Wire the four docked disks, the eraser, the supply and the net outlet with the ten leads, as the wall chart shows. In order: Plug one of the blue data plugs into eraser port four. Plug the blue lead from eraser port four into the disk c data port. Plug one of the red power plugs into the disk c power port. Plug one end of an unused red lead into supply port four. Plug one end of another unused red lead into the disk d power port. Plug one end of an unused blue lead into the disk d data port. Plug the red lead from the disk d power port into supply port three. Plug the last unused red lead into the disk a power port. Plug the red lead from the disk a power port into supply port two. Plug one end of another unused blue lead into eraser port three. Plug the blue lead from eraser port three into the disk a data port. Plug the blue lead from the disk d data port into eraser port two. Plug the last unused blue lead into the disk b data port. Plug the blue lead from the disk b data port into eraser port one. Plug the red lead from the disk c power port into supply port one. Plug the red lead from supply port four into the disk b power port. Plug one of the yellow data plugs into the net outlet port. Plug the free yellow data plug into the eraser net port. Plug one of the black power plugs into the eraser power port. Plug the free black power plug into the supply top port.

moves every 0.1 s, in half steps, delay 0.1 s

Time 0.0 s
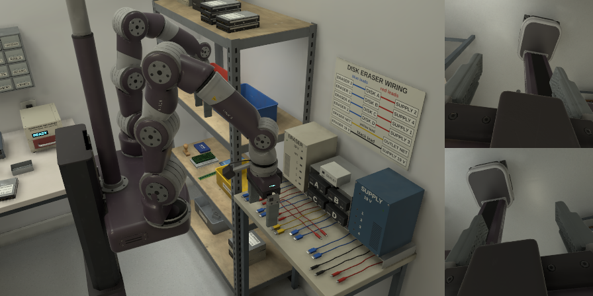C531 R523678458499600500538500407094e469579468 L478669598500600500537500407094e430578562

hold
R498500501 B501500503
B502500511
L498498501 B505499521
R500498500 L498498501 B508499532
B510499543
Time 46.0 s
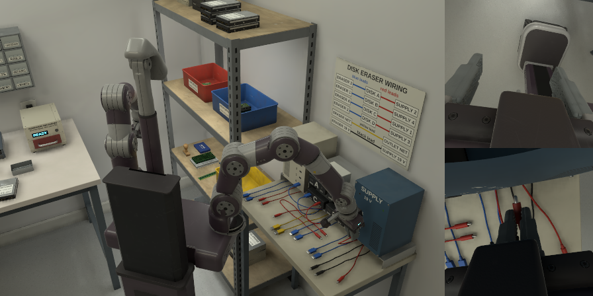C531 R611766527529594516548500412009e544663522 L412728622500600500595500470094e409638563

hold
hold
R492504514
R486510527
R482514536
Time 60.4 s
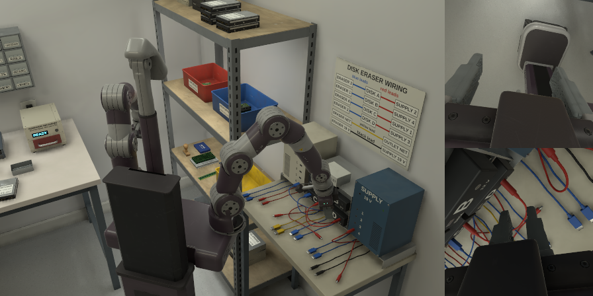C531 R593760551523596514481518404022e536651534 L412728622500600500595500470094e409638563

R451492496511588531500
R448498503506590529500
R445506509503590528500
R445510509500590528500
R445512509498592524500
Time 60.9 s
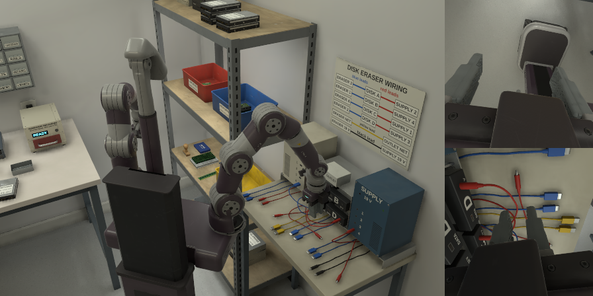C531 R580759552507599508415510449022e533648535 L412728622500600500595500470094e409638563

R446514511494592525500
R449520512491590524500
R455524510488590523500
R464532510484590524500
R476540510479590524500
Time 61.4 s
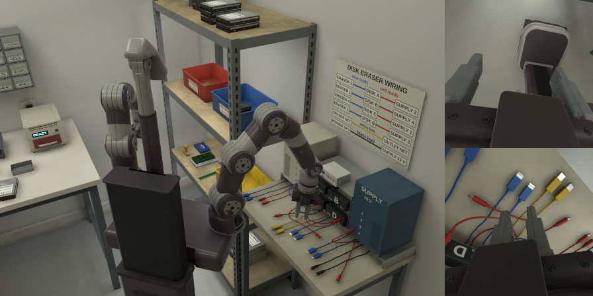C531 R567764554489599501405489528022e535650539 L412728622500600500595500470094e409638563

R486548508476586521500
R492554510473584521500
R495558508475568517500
R498556504485542509500
R498540501492520502500
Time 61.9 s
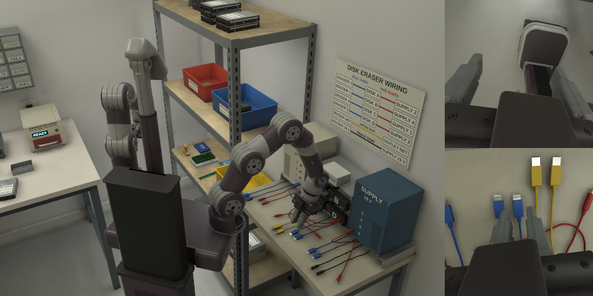C531 R564777556470595494444488582022e549662546 L412728622500600500595500470094e409638563

R497518499
hold
hold
hold
R497500499502498499500
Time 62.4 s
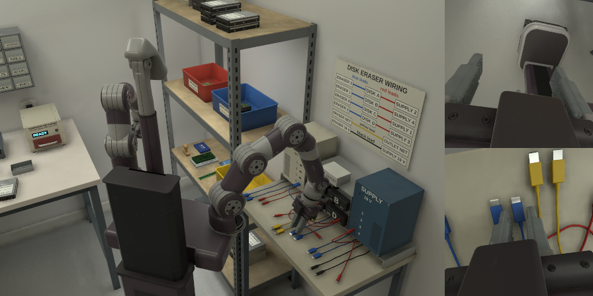C531 R564782557468595493452490587022e552666548 L412728622500600500595500470094e409638563

R495504499503494501500
R493508500
R496510500500498500500
R497510502
R497510502
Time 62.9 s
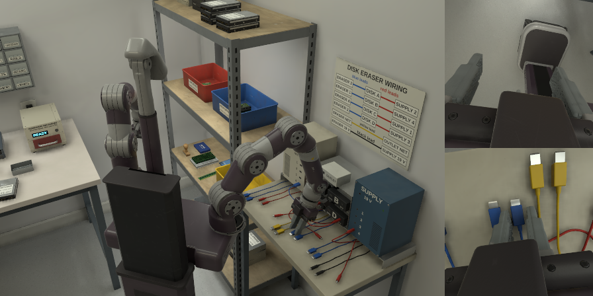C531 R563784557468595493450489586022e553667549 L412728622500600500595500470094e409638563

R498506501
hold
hold
hold
R497500499500500500478
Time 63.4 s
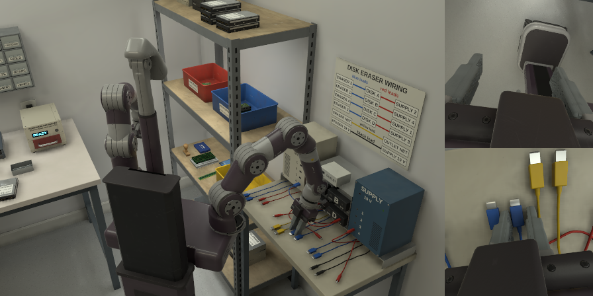C531 R563785557468595493450489586022e553668549 L412728622500600500595500470094e409638563

hold
hold
hold
R497498499
R497476499502498499500
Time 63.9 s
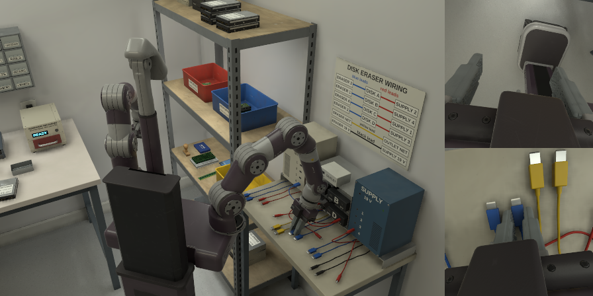C531 R563785557468595493450490586015e553668549 L412728622500600500595500470094e409638563

R499446498503494498500
R498426492512472486500
R496420486524446474500
R514430480527428468500
R541442476524420465500
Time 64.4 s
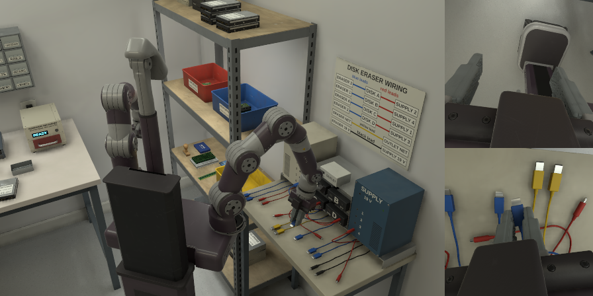C531 R563771555482598499428488568015e542656544 L412728622500600499595500470094e409638563

R560454480517418462500
R567462488513416460500
R561472494505414462500
R555480495499414463500
R547490500495412468500
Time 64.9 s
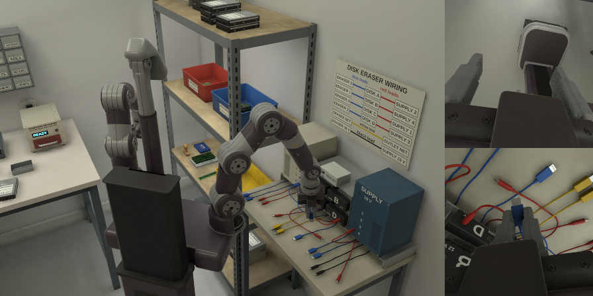C531 R578761552512599510401512499015e531648536 L412728622500600500595500470094e409638563

R539498503489412474500
R533502504484410477500
R529506506482410478500
R525510506481412479500
R521512508479412480500
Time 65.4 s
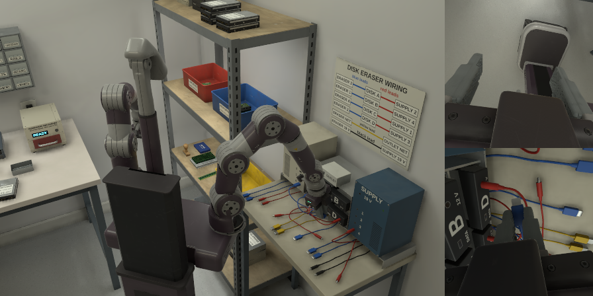C531 R588762553524596514436527428015e533650535 L412728622500600500595500470094e409638563

R518512510477412481500
R516512511474410480500
R513512511474412480500
R512512509475414482500
R509510507479426484500
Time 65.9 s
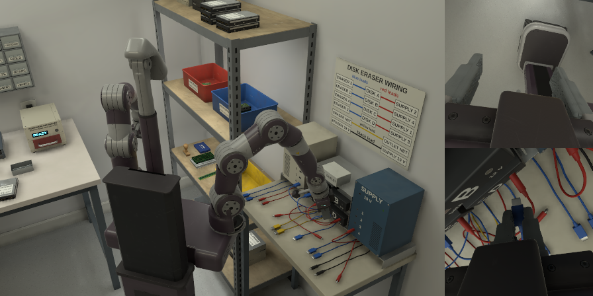C531 R593765556529594515512512401015e535655536 L412728622500600500595500470094e409638563

R506508506483440487500
R502504503490462492500
R498500501495484496500
hold
hold
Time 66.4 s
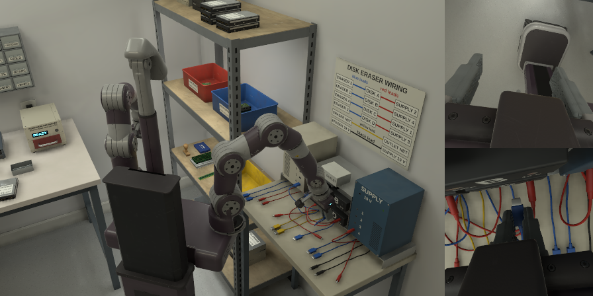C531 R594767557530594517547500412015e535658536 L412728622500600500595500470094e409638563

R495504515499500503500
R489510532
R485514541498500504500
R487514540
R493512535499500503500
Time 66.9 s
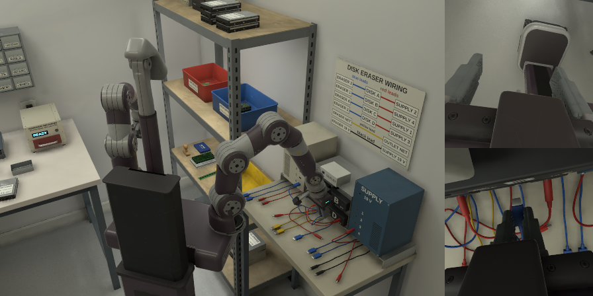C531 R592769563528595515547500412015e537658540 L412728622500600500595500470094e409638563

R497506527
R503502517
R508498509
R509498507
R510498506
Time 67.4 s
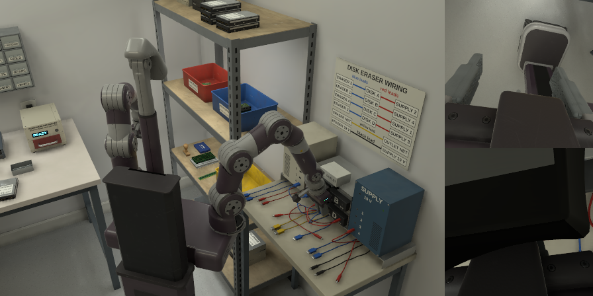C531 R593771568527595515547500412015e539660544 L412728622500600500595500470094e409638563

R513498506
R520498509502500496500
R529498513503502493500
R535500516504502491500
R536500518
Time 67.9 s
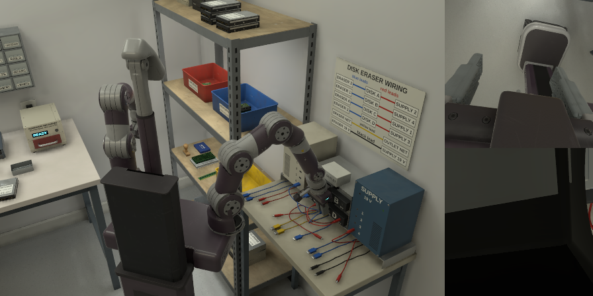C531 R593771569526595515547501412015e541661544 L411728622500600500595500470094e409638563

hold
hold
hold
R526498512
R516498507503502493500
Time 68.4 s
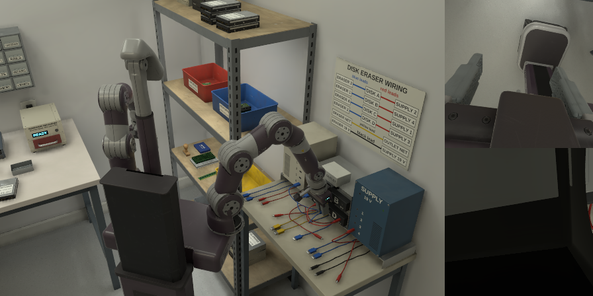C531 R593771569526595515547500412015e542661545 L411728622500600500595500470094e409638563

R504498502502500496500
R496498498501500497500
R493498497
hold
hold
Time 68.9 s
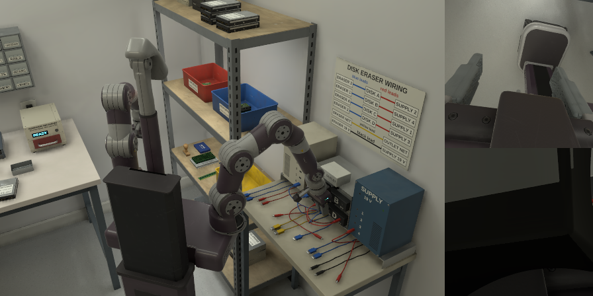C531 R593771569528595515547500412015e540660544 L412728623500600500595500470094e409638563

hold
hold
hold
R499498498
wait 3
R500498500
R503498501
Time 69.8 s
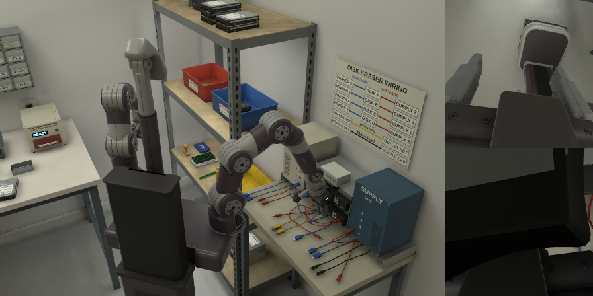C531 R593771568528595515547500412015e539660544 L412728622500600500595500470094e409638563

R503498501
R503498501
R504498502
R504500502
R504500502
